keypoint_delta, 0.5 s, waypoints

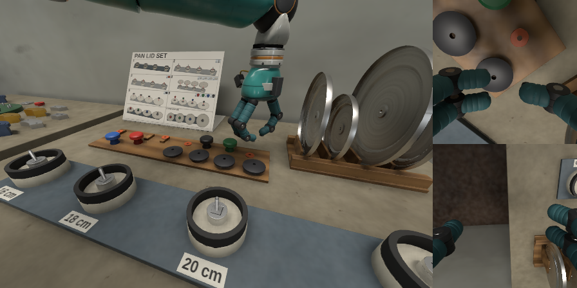R 463 -104 -32, -1 100 0, -95 -1 30, 80, tips 0 -49 145, 12 48 147, -12 48 147. L 91 161 324, 0 100 -1, 88 1 48, 23, tips 0 21 129, 12 -20 130, -12 -19 131. Base. Head 18 29. Camera 234, 0 48 88, 100 0 0

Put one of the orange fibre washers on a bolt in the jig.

R500500500504500499496500501t500500500i500501500m500501500 L499529533500499500505500510t500500500i500500500m500500500 B500500500 E499500
